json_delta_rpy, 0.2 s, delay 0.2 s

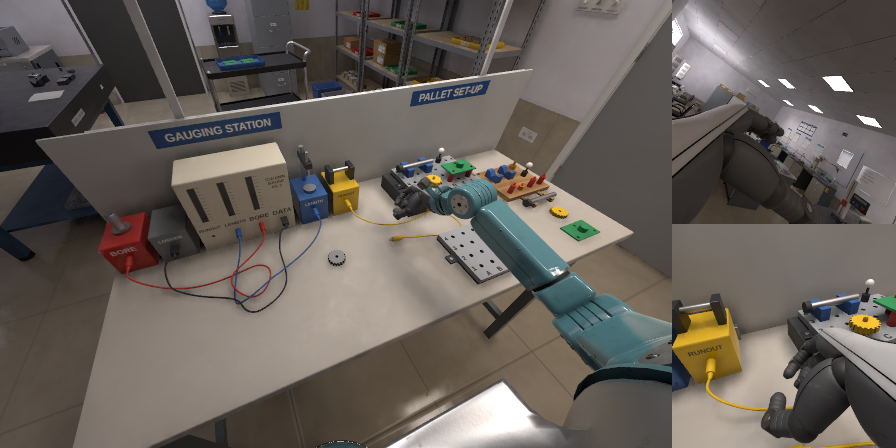R 559 -375 77, 37 57 -74, 79 -61 -8, 12, tips 18 27 106, 17 66 108, 7 43 74. L 142 417 633, 99 12 -4, 10 -92 -37, 96, tips 15 12 123, 21 -106 124, 4 -106 125. Base. Head -22 45. Camera 134 -31 543, 66 -27 -71, -38 -93 0

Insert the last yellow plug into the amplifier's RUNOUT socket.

{"right": {"position": {"x": -10.3, "y": -12.6, "z": -8.7}, "rotation": {"roll": 1.4, "pitch": -1.6, "yaw": 7.3}}}
